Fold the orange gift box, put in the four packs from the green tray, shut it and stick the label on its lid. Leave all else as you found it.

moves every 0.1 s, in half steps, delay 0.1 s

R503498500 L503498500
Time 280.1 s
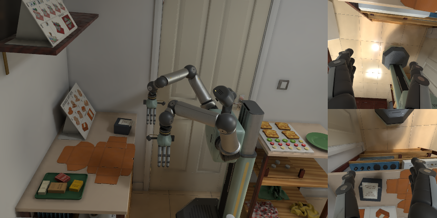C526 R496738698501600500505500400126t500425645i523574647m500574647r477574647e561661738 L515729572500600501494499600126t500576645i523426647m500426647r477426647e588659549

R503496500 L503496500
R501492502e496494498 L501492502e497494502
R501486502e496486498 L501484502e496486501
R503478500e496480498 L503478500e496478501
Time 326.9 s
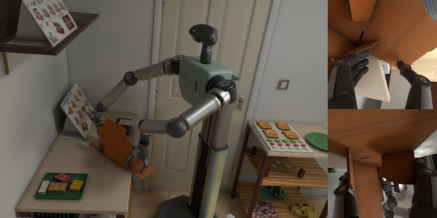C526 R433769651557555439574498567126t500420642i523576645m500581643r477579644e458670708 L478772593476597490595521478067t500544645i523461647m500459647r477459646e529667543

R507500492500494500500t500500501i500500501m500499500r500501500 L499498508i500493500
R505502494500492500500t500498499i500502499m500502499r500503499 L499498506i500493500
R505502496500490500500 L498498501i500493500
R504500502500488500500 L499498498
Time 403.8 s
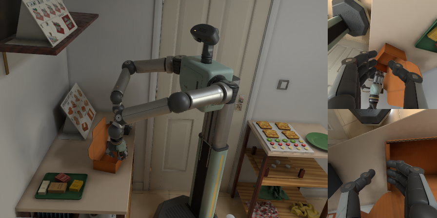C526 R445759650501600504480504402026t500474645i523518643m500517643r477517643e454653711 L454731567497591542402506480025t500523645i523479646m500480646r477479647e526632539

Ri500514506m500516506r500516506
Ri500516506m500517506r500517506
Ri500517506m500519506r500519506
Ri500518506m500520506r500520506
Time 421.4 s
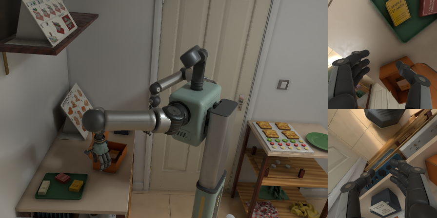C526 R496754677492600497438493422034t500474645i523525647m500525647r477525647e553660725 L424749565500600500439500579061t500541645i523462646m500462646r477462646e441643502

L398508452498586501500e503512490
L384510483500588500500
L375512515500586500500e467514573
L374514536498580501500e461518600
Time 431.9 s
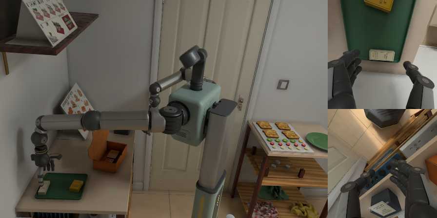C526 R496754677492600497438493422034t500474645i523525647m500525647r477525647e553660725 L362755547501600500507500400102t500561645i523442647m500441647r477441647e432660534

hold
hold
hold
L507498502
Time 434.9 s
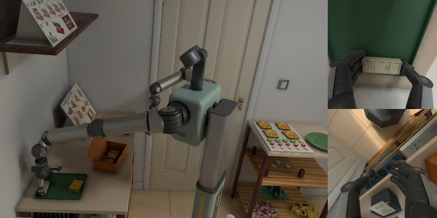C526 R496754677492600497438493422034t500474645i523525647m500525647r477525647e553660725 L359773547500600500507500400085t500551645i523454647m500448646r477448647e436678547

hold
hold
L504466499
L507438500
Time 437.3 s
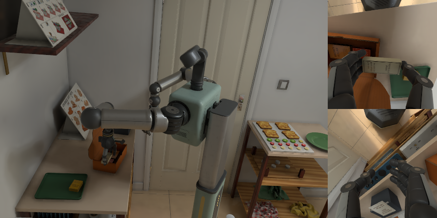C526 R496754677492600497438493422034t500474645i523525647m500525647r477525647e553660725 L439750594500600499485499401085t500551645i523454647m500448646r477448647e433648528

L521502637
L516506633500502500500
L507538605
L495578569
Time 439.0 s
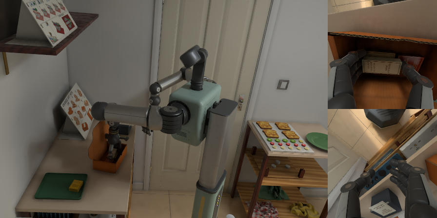C526 R496754677492600497438493422034t500474645i523525647m500525647r477525647e553660725 L439769626500600499483499401085t500551645i523454647m500448646r477448647e436661562

hold
Lt500497500m500503500r500503500
Lt500501500m500499500r500499500
Li500499500
Lt500501500m500499500r500499500
Lt500501500i500498500m500499500r500499500
Lt500502500i500497500m500498500r500498500
Lt500505500i500493500m500495500r500495500
Li500492500m500496500
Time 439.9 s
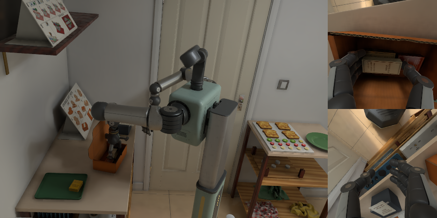C526 R496754677492600497438493422034t500474645i523525647m500525647r477525647e553660725 L439769626500600499483499401090t500554645i523452647m500446646r477446647e436661562

Lm500498500r500498500
Lm500501500r500501500
Lm500501500
hold
L502472496
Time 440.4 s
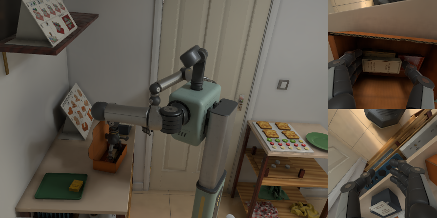C526 R496754677492600497438493422034t500474645i523525647m500525647r477525647e553660725 L439769626500600499483499401096t500557645i523445647m500444646r477443647e436661562

L502436493t500499500i500499499m500501500r500501500
L506416468500506500500t500496500i500502499m500505500r500504500
L509418430500514500500t500495500i500504500m500506500r500505500e486436432
L504440396500524500500i500505500r500505500e488434408
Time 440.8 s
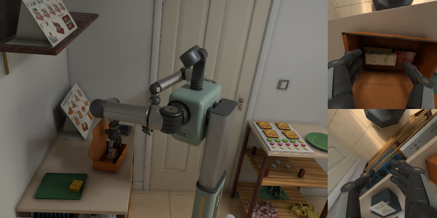C526 R496754677492600497438493422034t500474645i523525647m500525647r477525647e553660725 L440756622500600500480500402092t500556645i523446646m500446646r477446647e433651553

L496470372500536500500e494452389
L488490366500544500500t500499500i500499500r500501500
L483494365499548498500t500499500i500501500m500503500r500502500
L474494374499560498500t500501500m500501500r500501500
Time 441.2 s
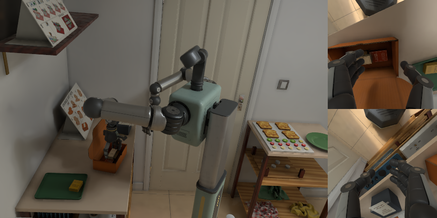C526 R497754677492600497438493422034t500474645i523525647m500525647r477525647e553660725 L439749595500600500453500412086t500553645i523449647m500450646r477449646e434644526

L464496387498574501500i500501500
L455498404498586501500t500499500m500499500
L449500420498592501500t500498500
L449502433498592501500
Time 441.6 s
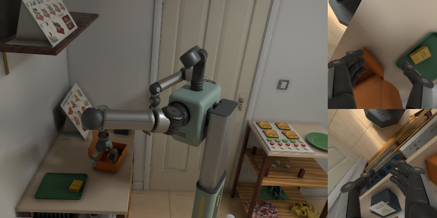C526 R496754677492600497438493422034t500474645i523525647m500525647r477525647e553660725 L431749572500600500413500450085t500553645i523449647m500451646r477450646e439644505

L447502437498592501500
L450502448498590501500
L453504455500592500500
L455506464500594500500
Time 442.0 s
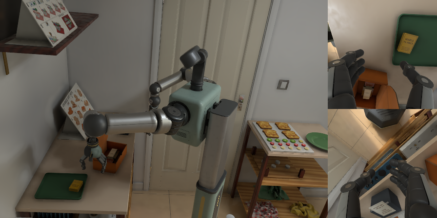C526 R496754677492600497438493422034t500474645i523525647m500525647r477525647e553660725 L419750559500600500401500516084t500552645i523449647m500450646r477450646e443645497

L456506476498590501500e499510496
L458506484500592503500e494508509
L461510492500592503500e491506517
L462510496500590503500e489510521
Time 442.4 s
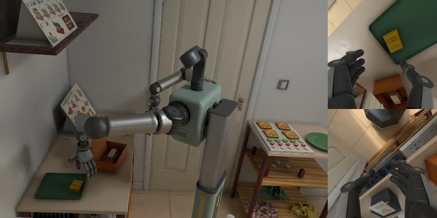C526 R496754677492600497438493422034t500474645i523525647m500525647r477525647e553660725 L410752554500600500434500575084t500552645i523449647m500450646r477450646e443646498

L463510498500592500500e489508518
L463508498500592500500
L463508498501588502500e488508524
L473504498501564502500e492510516
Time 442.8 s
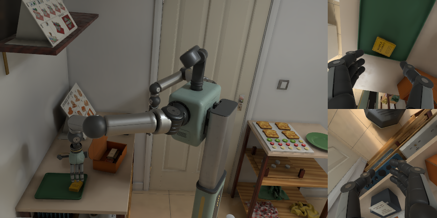C526 R496754677492600497438493422034t500474645i523525647m500525647r477525647e553660725 L401754553500600500495500600084t500552645i523449647m500450646r477450646e441648502

L490502497500530500500
hold
hold
hold
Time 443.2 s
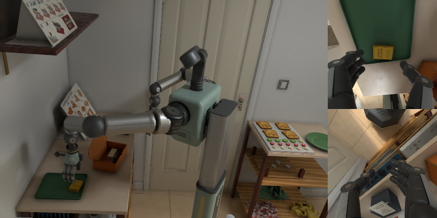C526 R496754677492600497438493422034t500474645i523525647m500525647r477525647e553660725 L398755553500600500516500599084t500552645i523449647m500450646r477450646e440648502

hold
L503498500
L504498502
hold
hold
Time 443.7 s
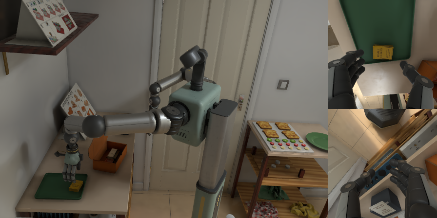C526 R496754677492600497438493422034t500474645i523525647m500525647r477525647e553660725 L398755553500600500516500599084t500552645i523449647m500450646r477450646e440648503

L508548504500496500500
L511594504500494500500
L510594503
L504562502501498502500t500499500i500502500m500502500r500502500
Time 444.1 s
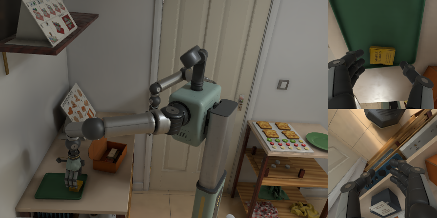C526 R496754677492600497438493422034t500474645i523525647m500525647r477525647e553660725 L400770554501600500514500599084t500552645i523449647m500450646r477450646e438655507

L503528500t500495500i500505500m500506500r500506500
Lt500492500i500508500m500509500r500509500
Lt500489500i500511500m500511500r500511500
Lt500491500i500505500m500505500r500505500
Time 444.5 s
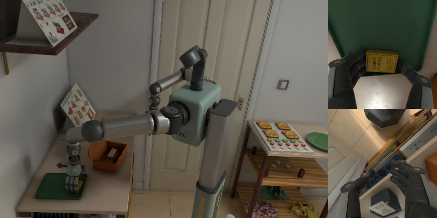C526 R496754677492600497438493422034t500474645i523525647m500525647r477525647e553660725 L400773554500600500513500599070t500546645i523456647m500458646r477458646e438657507

Lt500493500i500505500m500505500r500505500
Lt500504500i500501500m500501500r500501500
Lt500501500i500503500m500503500r500503500
Lt500497500i500504500m500505500r500504500
Lt500494500m500504500r500504500
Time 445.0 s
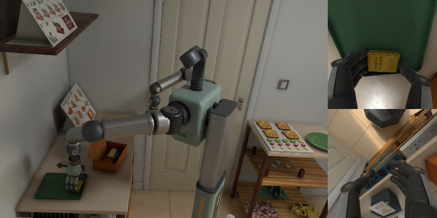C526 R496754677492600497438493422034t500474645i523525647m500525647r477525647e553660725 L400773554500600500513500599068t500546645i523460647m500460646r477460647e438657507

Lt500491500i500506500m500505500r500506500
Lt500491499
Lm500505500
Li500505499
Lr500505499
L503494500
L503468500
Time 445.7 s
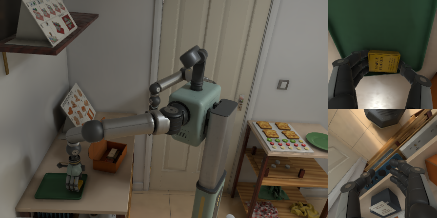C526 R496754677492600497438493422034t500474645i523525647m500525647r477525647e553660725 L400773554500600500513500599065t500545645i523462647m500462647r477462647e438657507

L504436499500494500500
L521412501500470500500
L541406504500444500500
L556432508498424501500e513478475
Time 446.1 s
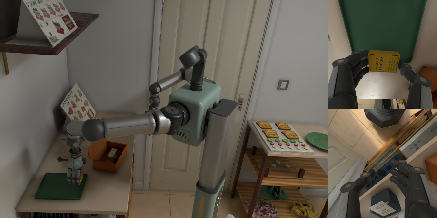C526 R496754677492600497438493422034t500474645i523525647m500525647r477525647e553660725 L404757554500600501492499600065t500545645i523462647m500462647r477462646e441651500

L568460514499412498500e510490480
L577478532499406498500e500500497
L583484550499408498500e491502517
L588486576500418500500e478502544
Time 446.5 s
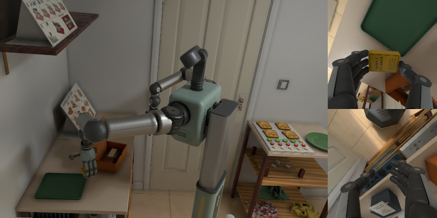C526 R496754677492600497438493422034t500474645i523525647m500525647r477525647e553660725 L417751560500600500438500578065t500545645i523462646m500462647r477462646e443650497

L590490598502428499500e469504574
L579494611502438499500e464504601
L563496623500446497500e463496623
L538502629500458497500e471484640
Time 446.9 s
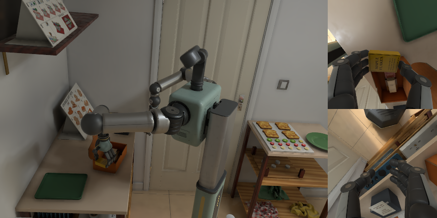C526 R496754677492600497438493422034t500474645i523525647m500525647r477525647e553660725 L435750585500600500406500534065t500545645i523462646m500462647r477462646e435650518

L514514628500468500500e482496642
L494550595500480500500e492530604
L488586560502490499500e497562572
L488584524e501564537
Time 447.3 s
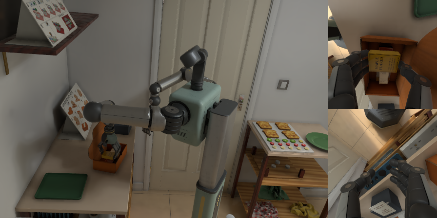C526 R497754677492600497438493422034t500474645i523525647m500525647r477525647e553660725 L435760607500600499402501518065t500545645i523462646m500462647r477462646e432655542

L495560504e502544516
L499530496
hold
L500500497
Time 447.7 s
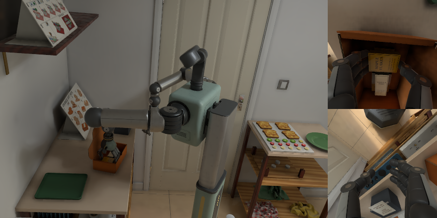C526 R496754677492600497438493422034t500474645i523525647m500525647r477525647e553660725 L434769608500600500402500518065t500545645i523462646m500462647r477462646e432661544

hold
hold
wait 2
L499498496
hold
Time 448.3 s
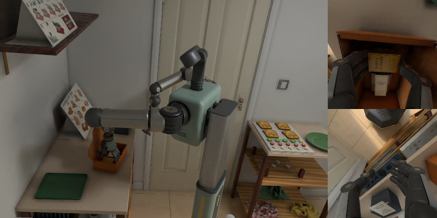C526 R496754677492600497438493422034t500474645i523525647m500525647r477525647e553660725 L434769608500600500402500518065t500545645i523462646m500462647r477462646e432661543

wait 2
Lt500496500i500502500m500503500r500502500
Lt500501500i500501500m500501500r500501500
Li500499500m500499500r500499500
Li500499500r500499500
Lt500501500i500498500m500498500r500498500
Li500498500m500498500r500498500
Lt500504500i500496500m500496500r500496500
Lt500504500
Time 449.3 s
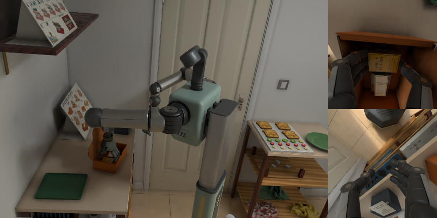C526 R496754677492600497438493422034t500474645i523525647m500525647r477525647e553660725 L434769607500600500402500518070t500547645i523459647m500460647r477460647e432661543

Lt500505500
hold
L502480496
L504446495
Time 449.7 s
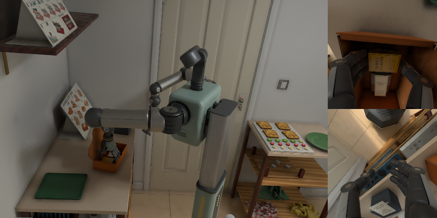C526 R496754677492600497438493422034t500474645i523525647m500525647r477525647e553660725 L434769607500600500402500518077t500551645i523457647m500457647r477457647e432660543

L507420482503490498500t500495500i500504500m500503500r500504500
L512406463507472492500t500490500i500507500m500507500r500507500
L513414455511450484500t500487500i500510500m500510500r500510500
L507432460517428477500t500488500i500511500m500512500r500511500e513486395
